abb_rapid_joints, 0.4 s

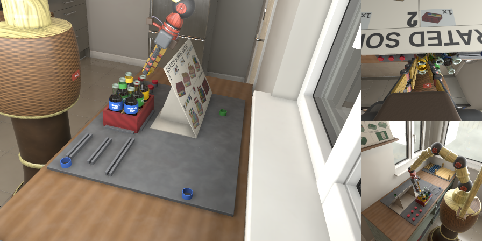R joints 1 28 35 82 2 61 3, 513 1 219, -43 4 -90, -10 -100 0, 30. Torso joints 408. Base. Camera 747 -1034 649, -7 84 -53, 99 14 9
MoveAbsJ [1.3,27.6,34.6,82.3,2.4,60.7,2.6], vmax, fine, tool0;
g_MoveTo 29.8;
Set_torso [408.0];
Set_base [0.0,0.0,0.0];

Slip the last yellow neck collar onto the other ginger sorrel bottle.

MoveAbsJ [1.3,27.6,34.9,82.5,2.4,60.2,2.5], vmax, fine, tool0;
g_MoveTo 25.4;
